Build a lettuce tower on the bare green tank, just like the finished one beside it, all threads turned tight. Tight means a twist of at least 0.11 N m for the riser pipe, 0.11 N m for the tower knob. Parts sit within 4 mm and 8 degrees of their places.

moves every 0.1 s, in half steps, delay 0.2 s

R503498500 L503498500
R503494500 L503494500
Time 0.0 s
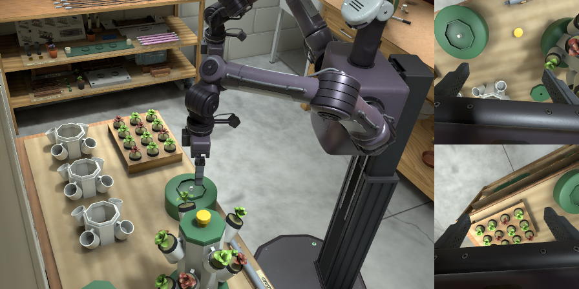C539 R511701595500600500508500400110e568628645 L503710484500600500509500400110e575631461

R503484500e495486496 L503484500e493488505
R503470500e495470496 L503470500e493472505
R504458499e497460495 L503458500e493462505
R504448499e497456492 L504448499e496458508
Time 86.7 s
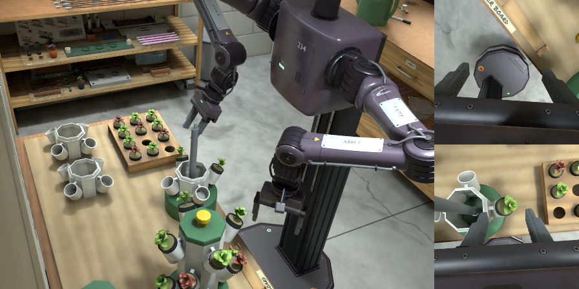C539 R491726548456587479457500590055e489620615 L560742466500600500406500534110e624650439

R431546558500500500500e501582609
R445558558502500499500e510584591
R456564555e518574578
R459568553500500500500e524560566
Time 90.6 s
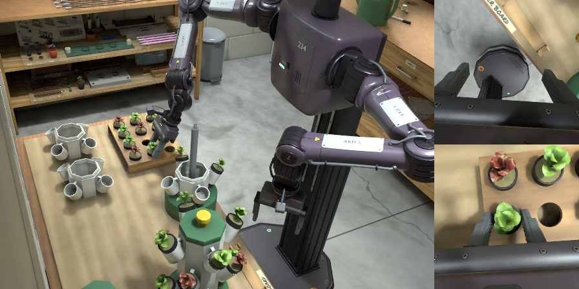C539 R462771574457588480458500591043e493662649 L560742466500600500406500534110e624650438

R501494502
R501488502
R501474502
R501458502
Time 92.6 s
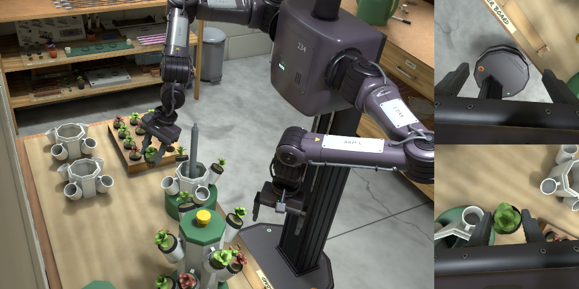C539 R469731515473595486413482545043e486643595 L560742466500600500406500534110e624650439

R580488454513468498500
R595494468513468498500e533482435
R602496477513468498500e542462434
R605500482513470498500e547462435
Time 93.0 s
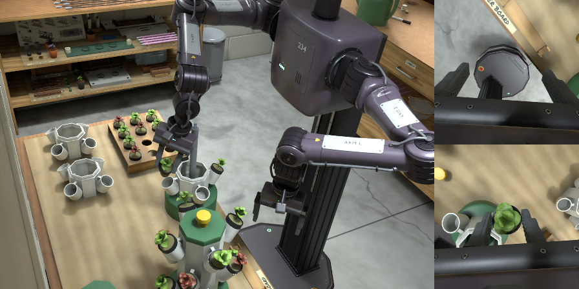C539 R486729503478597491404480520043e492639579 L560742466500600500406500534110e624650438

R606502484515470497500e551470437
R598508490513472498500e550478443
R564528501509480499500
R529544514506488498500
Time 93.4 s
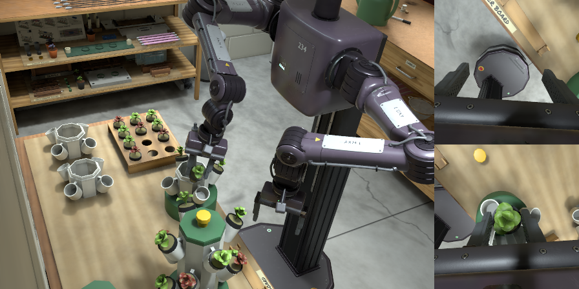C539 R508730498480598497402480496043e503631566 L560742466500600500406500534110e624650438

R506532515
R500510507
hold
hold
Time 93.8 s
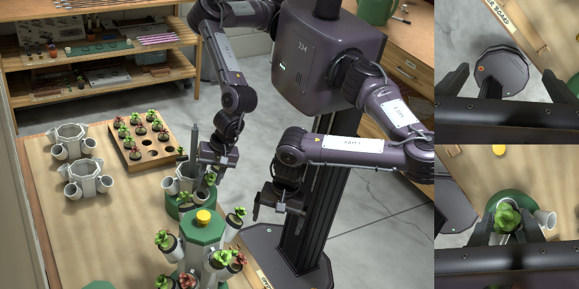C539 R512736500482598498402481490043e504634564 L559742466500600500406500534110e623650438

hold
hold
R498514490
R495530479
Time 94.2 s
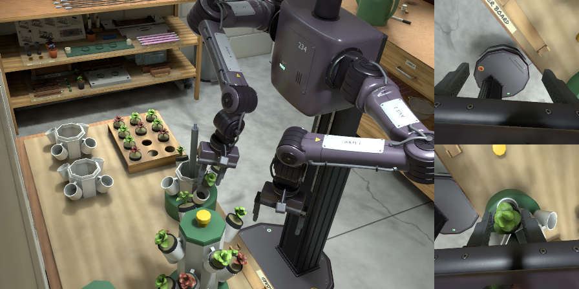C539 R512736500481598498402481490043e504634564 L560742466500600500406500534110e624650438

R496536491
R495534511
R493532522
R493532525
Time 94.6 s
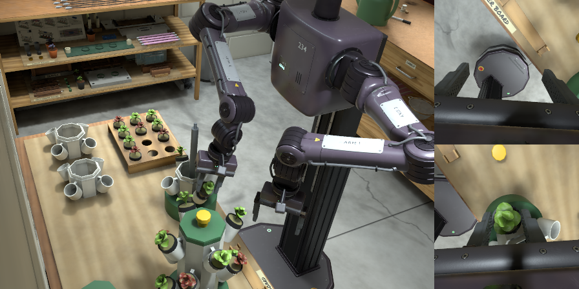C539 R511744498481598499402481490043e505639561 L560742466500600500406500534110e623650438

R494524519
R496516512
R499508506
hold
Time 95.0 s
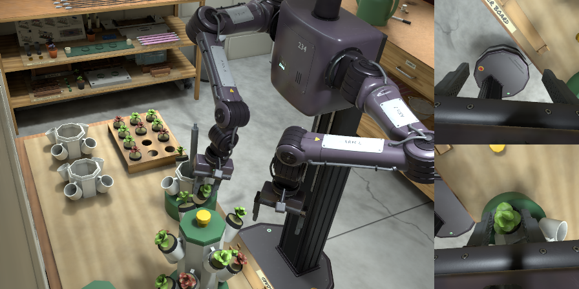C539 R509749501482598498402481490043e503642563 L560742466500600500406500534110e623650438

hold
hold
hold
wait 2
R500496503
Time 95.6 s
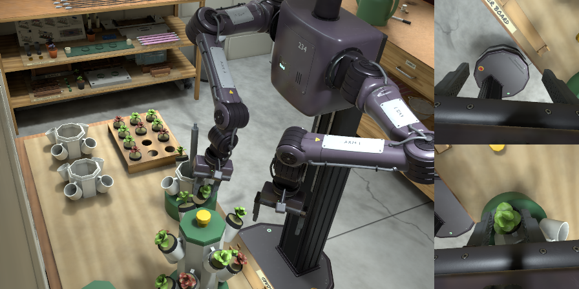C539 R509750501481598498402481490043e503642563 L560742466500600500406500534110e624650438

hold
R501498504
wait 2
R500498503500500500512
hold
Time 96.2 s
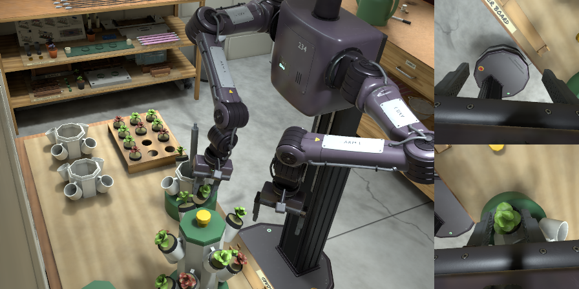C539 R509750501481598498402481490043e503642563 L560742466500600500406500534110e624650438

hold
hold
hold
hold
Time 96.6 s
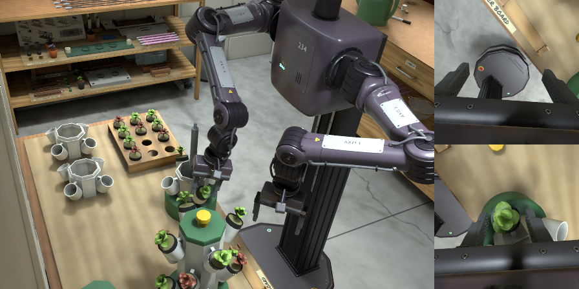C539 R509750501481598498402481490055e503642563 L560742466500600500406500534110e624650438

R502500503
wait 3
R508466497
R512432489
R506418477497498500500
R494424467496498498500
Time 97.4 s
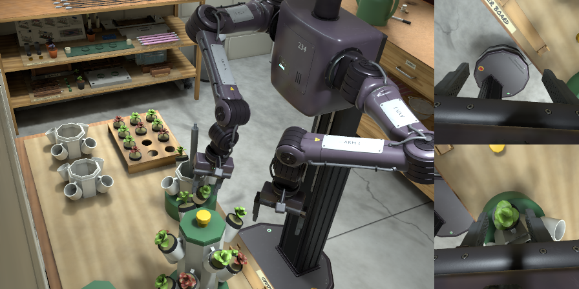C539 R510743500481598498402481490055e503638563 L560742466500600500406500534110e624650438

R483444468496498498500
R473466475496496498500
R448478485494494495500
R423480495493492493500
